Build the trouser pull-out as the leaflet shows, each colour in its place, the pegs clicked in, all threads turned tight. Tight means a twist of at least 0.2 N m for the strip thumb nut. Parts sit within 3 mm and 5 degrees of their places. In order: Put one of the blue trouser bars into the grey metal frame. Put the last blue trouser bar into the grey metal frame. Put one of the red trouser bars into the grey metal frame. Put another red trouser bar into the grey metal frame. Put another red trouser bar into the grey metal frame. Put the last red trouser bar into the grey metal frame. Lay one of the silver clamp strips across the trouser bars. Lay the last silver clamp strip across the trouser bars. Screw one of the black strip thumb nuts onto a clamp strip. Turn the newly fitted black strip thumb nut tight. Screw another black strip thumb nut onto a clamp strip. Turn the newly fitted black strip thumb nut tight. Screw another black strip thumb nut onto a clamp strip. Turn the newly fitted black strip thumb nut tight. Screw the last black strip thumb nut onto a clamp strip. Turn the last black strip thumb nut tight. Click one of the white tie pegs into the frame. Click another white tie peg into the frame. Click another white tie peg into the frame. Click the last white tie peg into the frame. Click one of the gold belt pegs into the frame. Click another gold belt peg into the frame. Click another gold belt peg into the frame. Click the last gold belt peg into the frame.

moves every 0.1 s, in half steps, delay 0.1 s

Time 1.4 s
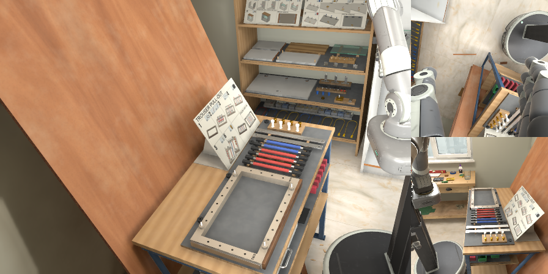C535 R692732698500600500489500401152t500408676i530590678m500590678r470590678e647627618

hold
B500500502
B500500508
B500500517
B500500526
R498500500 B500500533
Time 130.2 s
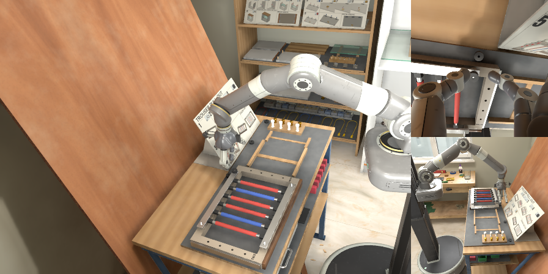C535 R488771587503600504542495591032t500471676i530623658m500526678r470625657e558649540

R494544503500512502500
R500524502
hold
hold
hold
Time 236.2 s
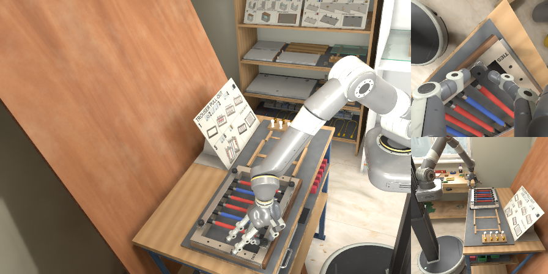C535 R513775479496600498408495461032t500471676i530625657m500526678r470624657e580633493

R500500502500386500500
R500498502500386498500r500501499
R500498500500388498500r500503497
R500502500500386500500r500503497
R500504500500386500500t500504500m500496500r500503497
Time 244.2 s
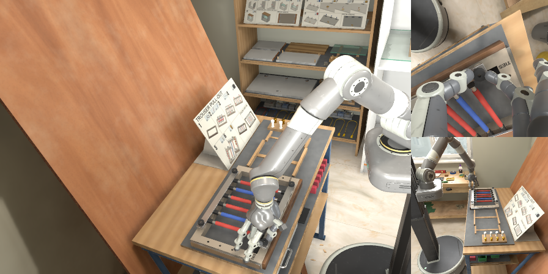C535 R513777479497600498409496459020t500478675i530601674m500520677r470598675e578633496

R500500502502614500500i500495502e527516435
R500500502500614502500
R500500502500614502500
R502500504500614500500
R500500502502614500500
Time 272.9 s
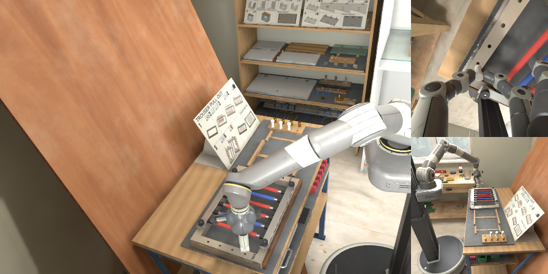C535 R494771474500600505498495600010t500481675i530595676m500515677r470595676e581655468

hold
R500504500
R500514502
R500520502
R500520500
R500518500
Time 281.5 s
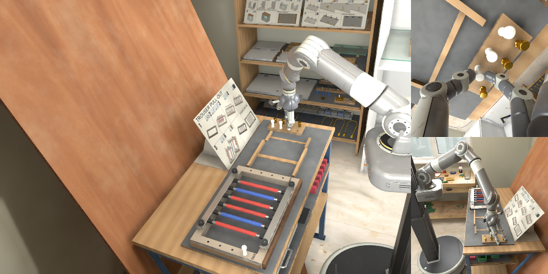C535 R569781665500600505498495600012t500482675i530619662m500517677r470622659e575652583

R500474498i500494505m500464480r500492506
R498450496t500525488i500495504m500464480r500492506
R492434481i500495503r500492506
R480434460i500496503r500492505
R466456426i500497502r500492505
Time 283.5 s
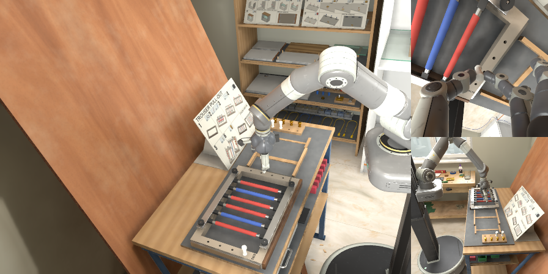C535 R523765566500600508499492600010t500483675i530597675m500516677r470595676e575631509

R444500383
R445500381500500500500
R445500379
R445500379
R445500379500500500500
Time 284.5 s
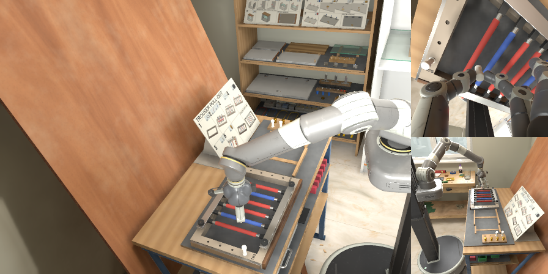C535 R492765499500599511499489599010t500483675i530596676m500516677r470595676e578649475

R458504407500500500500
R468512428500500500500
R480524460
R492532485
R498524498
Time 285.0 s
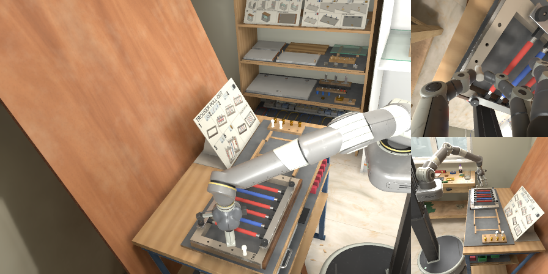C535 R483770479501599512498488599010t500483675i530596676m500516677r470595676e574663470

hold
hold
hold
hold
hold
R500508502
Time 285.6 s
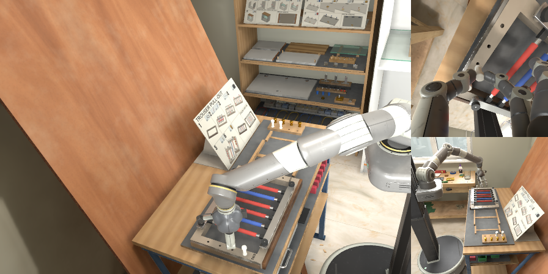C535 R483771479500599511498489599010t500483675i530596676m500516677r470595676e574664470

R500518502
R500522502
R500518500
R500516498
R500516498
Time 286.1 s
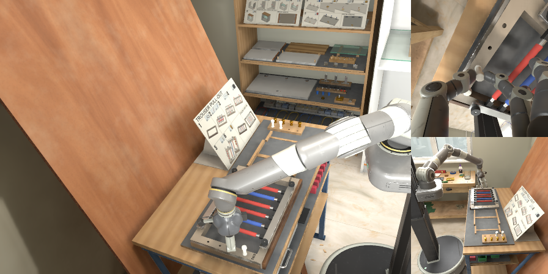C535 R483775479500599511498489599010t500483675i530596676m500516677r470595676e573666470

R500520498
R500524498500500500500
R502522498
hold
hold
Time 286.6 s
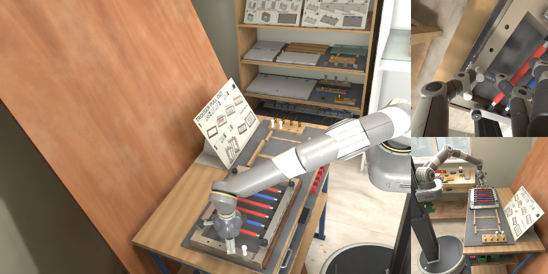C535 R483778479499599511498489599010t500483675i530596676m500516677r470595676e572667470

R502510500
R502504500
R502500500
R502496502
hold
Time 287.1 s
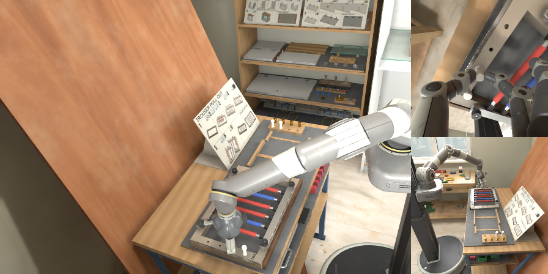C535 R483777479500599511498489599010t500483675i530596676m500516677r470595676e573667470

R500496500
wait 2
R500498500t500513495m500480492
R500500500t500501500m500499500
Rt500499500m500501500
Rt500497500m500502500
Rt500496499m500503499
Rt500494500i500508496m500505500r500509496
Rt500494500i500518490m500506500r500519490
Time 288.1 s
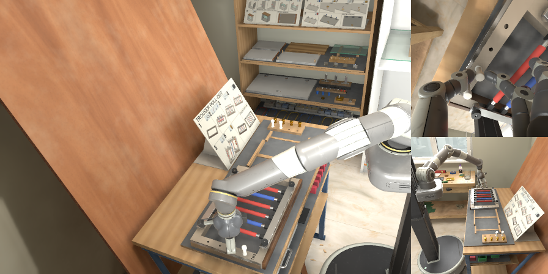C535 R483777479500599511498489599018t500479675i530596676m500520677r470595676e573667470

R502496500i500520488m500503501r500522486
R502474500i500518488r500518487
R502450504i500512491
R504434515i500508493r500507494e516464504
R513432532i500505496r500504496
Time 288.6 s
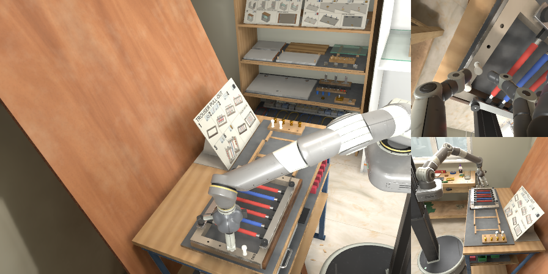C535 R483770479499599511498489599027t500474675i530621660m500524678r470621660e574663470

R525450563m500501500r500503497
R536472592
R542490609
R546498616498500498500
R547500618r500501500
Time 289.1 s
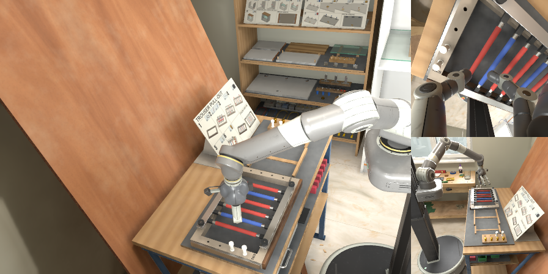C535 R492761502499599510498490599028t500473675i530625657m500525678r470624657e579649475

R547498620e500464538
R547498620e498468540
R549500618500502500500e495470548
R547500618
R547500620500500500500
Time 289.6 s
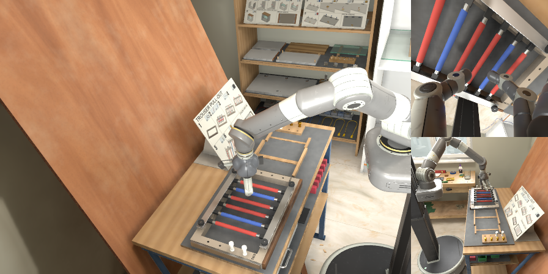C535 R505761535500600509499491600028t500473675i530625657m500525678r470625657e578638488

R547500620
R547500618500500498500
R547498618
R547500618500500500500
R547500618e486494569
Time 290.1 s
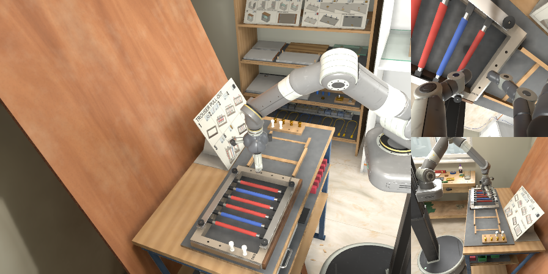C535 R518761568500600508498492600028t500473675i530625657m500525678r470625657e575632506

R549498620e486498569
R547498618500502500500e488500573
R547500618e488504577
R547500620500500500500e489508579
R547500618e493510582
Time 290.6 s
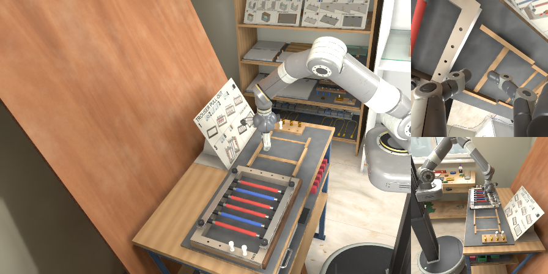C535 R531761601500600507498493600028t500473675i530625657m500525678r470625657e572631527

R547498618500500500500e495514582
R547498618
R547500618500500500500
R547500618
R547498620
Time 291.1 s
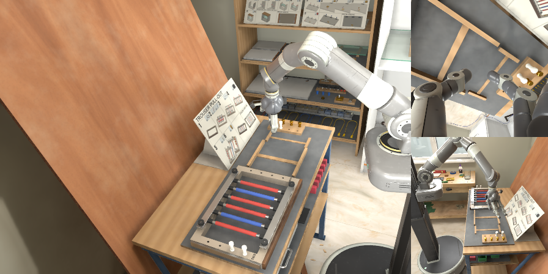C535 R544761634500600506498494600028t500473675i530625657m500525678r470625657e571635550

R547500618500500500500
R546502612
R541506603500502502500e512540576
R534522580
R522538553
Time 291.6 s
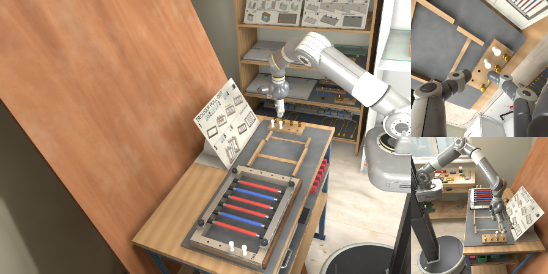C535 R557762665500600505499495600028t500473675i530625657m500525678r470625657e573645574

R511544527
R503542510
R500526502
hold
hold
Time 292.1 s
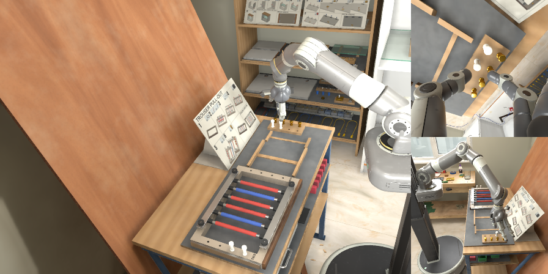C535 R559771671500600505499495600028t500473675i530625657m500525678r470625657e574653583

hold
R498512498
R500526498
R502532500
R502530500
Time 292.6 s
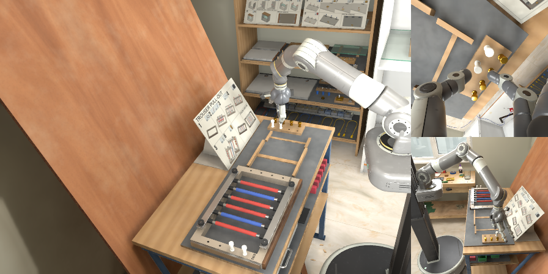C535 R559775670500600505499495600028t500473675i530625657m500525678r470625657e573654583

R500526500
R498524498t500503500m500496500
R498516500t500504500m500495500
R500506500m500495500
Rt500504500m500495500
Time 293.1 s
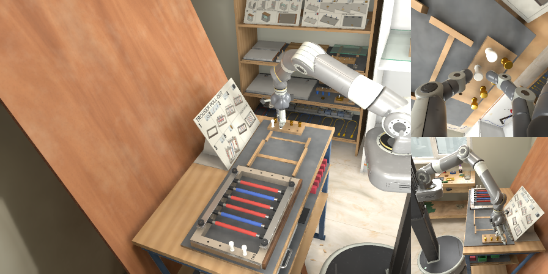C535 R559781670500600505499495600022t500476675i530625657m500521678r470625657e572658585

Rt500504500m500495500
Rt500504500m500495500
Rt500504500m500495500
R500500500t500504499m500492497r500499501
Rt500513494i500496503m500478489r500496503
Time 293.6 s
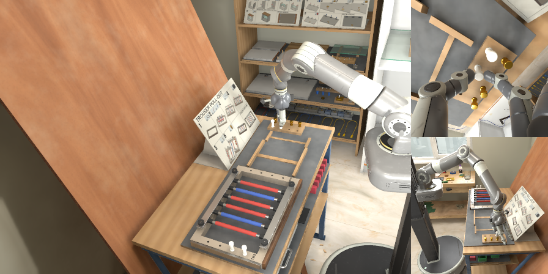C535 R559781670500600505499495600014t500480676i530625657m500517679r470625657e572658585

R500496500t500522489i500493506m500465480r500492506
R500474500t500524488i500492506m500464479r500492506
R498450496t500525488i500492506m500463479r500492506
R492434481t500524489i500492506r500492506
R480434460i500492505r500492505
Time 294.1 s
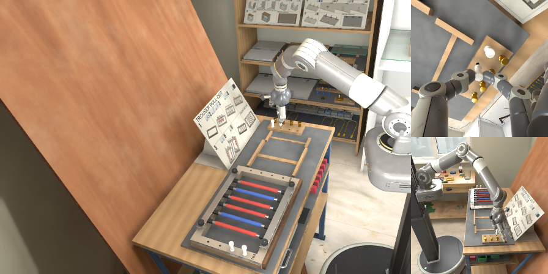C535 R558772668499600506499494600010t500481675i530614666m500515677r470613666e573651581

R466456428i500492505r500492505
R453480398i500492505r500492505e477464419
R444494385i500492505r500492505
R443498381i500492505r500492505
R445500381i500493503r500493504
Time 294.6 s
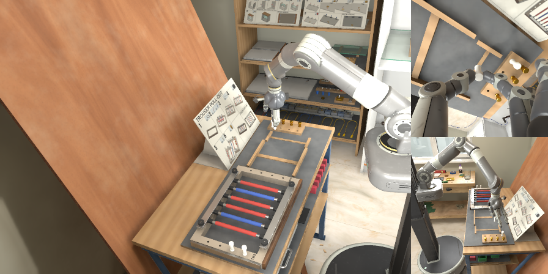C535 R547765645499600506499494600010t500481675i530603673m500515677r470602673e570642564

R445500381
R443500379
R443502379i500497501
R443500381e493494417
R443500381e495498417
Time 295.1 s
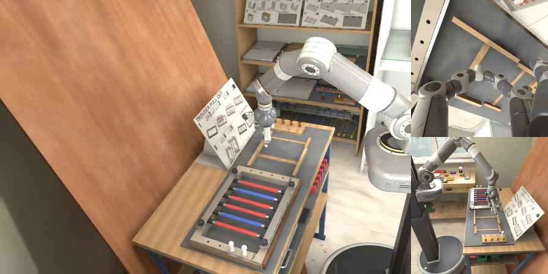C535 R531765612499600506499494600010t500481675i530596676m500515677r470597676e568636541

R445502381e501500422
R445500381e502502426
R445500381e504504426
R443500381e504510428
R443500381
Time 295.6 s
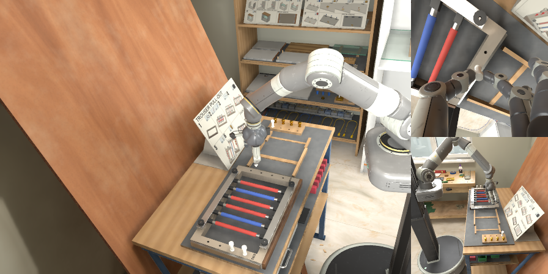C535 R516765578500600506499494600010t500481675i530594676m500515677r470597676e568636518

R445500381
R445500381
R442500383
R442500383
R445502381
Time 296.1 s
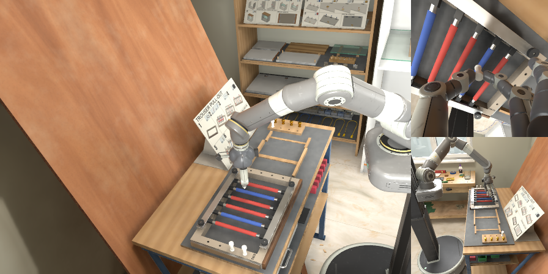C535 R500765545500600506499494600010t500481675i530594676m500515677r470597676e570640500

R445500379e502536446
R445500379e499540450
R443500381e497542457
R444500385e492546463
R444502385
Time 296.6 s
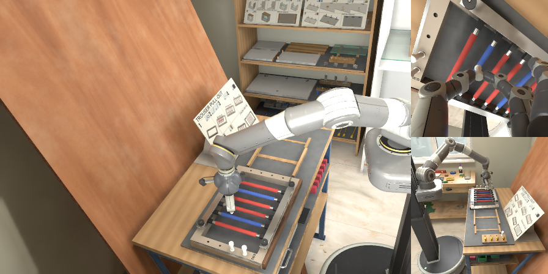C535 R484765512500600506499494600010t500481675i530594676m500515677r470597676e570651485

R448502390
R456504407
R467510430
R482524462
R492534485
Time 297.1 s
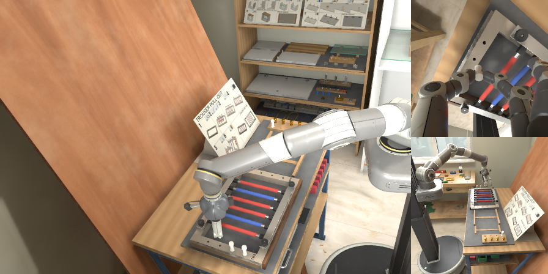C535 R473767486500600506499494600010t500481675i530594676m500515677r470597676e566665479

R496524498
hold
hold
hold
hold
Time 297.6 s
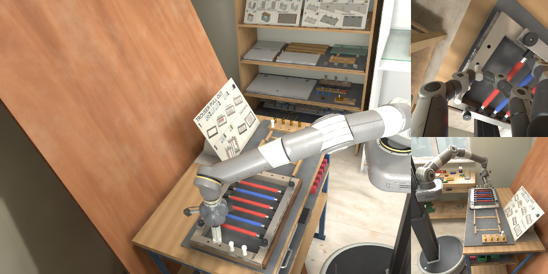C535 R472771486500600506499494600010t500481675i530594676m500515677r470597676e565668479

hold
R502508500
R500518500
R500520500
R500518500
R502518500
